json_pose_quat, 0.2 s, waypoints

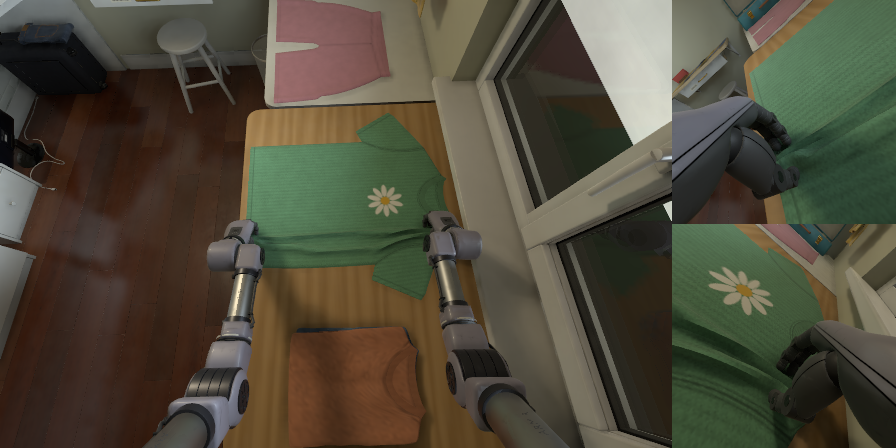R 531 -316 15, 1 0 -100, 100 1 1, 29, tips 16 28 122, 23 71 124, 5 74 124, -13 76 122, -34 77 109. L 523 254 15, 1 0 -100, -100 -1 -1, 31, tips 16 -28 123, 23 -72 124, 5 -75 124, -13 -77 122, -34 -77 109. Base. Camera 216 -2 922, 36 -1 -93, -4 -100 0
{"right": {"position": [0.531, -0.316, 0.015], "rotation": [0.002, 0.704, 0.710, 0.002], "gripper": 0.029, "thumb": [0.016, 0.028, 0.122], "index": [0.023, 0.071, 0.124], "middle": [0.005, 0.074, 0.124], "ring": [-0.013, 0.076, 0.122], "little": [-0.034, 0.077, 0.109]}, "left": {"position": [0.523, 0.254, 0.015], "rotation": [0.002, -0.711, 0.704, -0.003], "gripper": 0.031, "thumb": [0.016, -0.028, 0.123], "index": [0.023, -0.072, 0.124], "middle": [0.005, -0.075, 0.124], "ring": [-0.013, -0.077, 0.122], "little": [-0.034, -0.077, 0.109]}, "base": [0.000, 0.000, 0.000]}

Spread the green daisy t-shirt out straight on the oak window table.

{"right": {"position": [0.529, -0.316, 0.012], "rotation": [0.000, 0.704, 0.710, 0.000], "gripper": 0.052, "thumb": [0.015, 0.012, 0.124], "index": [0.024, 0.081, 0.125], "middle": [0.005, 0.081, 0.125], "ring": [-0.013, 0.080, 0.122], "little": [-0.035, 0.079, 0.109]}, "left": {"position": [0.520, 0.254, 0.012], "rotation": [-0.001, -0.711, 0.704, 0.000], "gripper": 0.053, "thumb": [0.015, -0.011, 0.124], "index": [0.024, -0.081, 0.125], "middle": [0.005, -0.080, 0.125], "ring": [-0.013, -0.079, 0.122], "little": [-0.035, -0.080, 0.109]}}
